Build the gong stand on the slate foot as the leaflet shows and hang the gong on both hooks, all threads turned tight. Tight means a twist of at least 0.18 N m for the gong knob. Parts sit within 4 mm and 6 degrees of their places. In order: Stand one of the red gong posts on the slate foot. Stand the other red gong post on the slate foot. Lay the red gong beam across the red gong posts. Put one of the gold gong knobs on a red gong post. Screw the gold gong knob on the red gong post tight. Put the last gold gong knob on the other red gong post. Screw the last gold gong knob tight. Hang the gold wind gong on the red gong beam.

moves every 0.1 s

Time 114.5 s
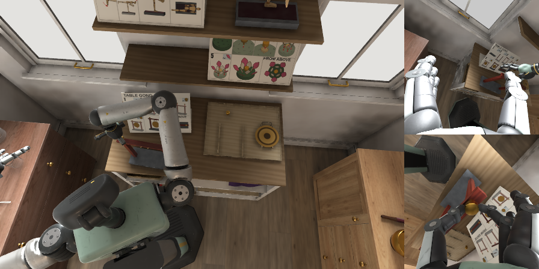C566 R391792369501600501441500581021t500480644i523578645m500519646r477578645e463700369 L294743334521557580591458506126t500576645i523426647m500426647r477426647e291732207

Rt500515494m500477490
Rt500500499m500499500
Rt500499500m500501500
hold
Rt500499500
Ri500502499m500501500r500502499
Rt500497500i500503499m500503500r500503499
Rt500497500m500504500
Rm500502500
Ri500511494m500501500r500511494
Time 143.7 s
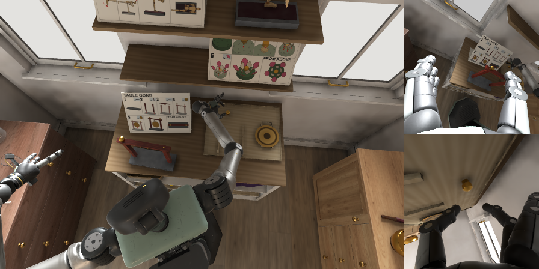C566 R534847444568569526490474596042t500469645i523601630m500529646r477602629e539795351 L331743329520557580591458507126t500576645i523426647m500426647r477426647e329732203

R514501509487507524500
R514502506490504525500
R515501505493502526500
R516502503495502527500
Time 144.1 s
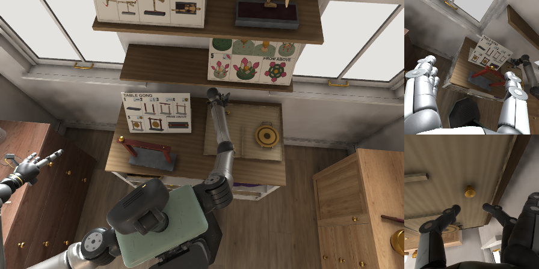C566 R540849447538592508504490599042t500469645i523601630m500529646r477602629e531796353 L331743329520557580591458507126t500576645i523426647m500426647r477426647e329732203

R517502503496502528500
R517503503495502527500
R511502502496502520500
R504500500499501509500
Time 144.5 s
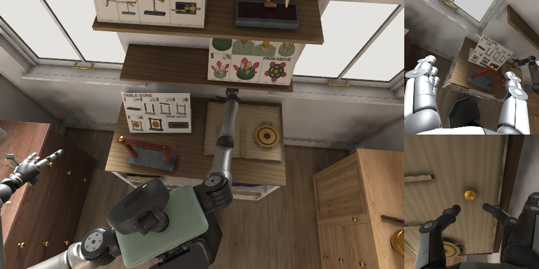C566 R545850448502600500509500600042t500469645i523601630m500529646r477602629e529788360 L331743329520557580591458507126t500576645i523426647m500426647r477426647e329732203

R501499499500500502500
hold
hold
hold
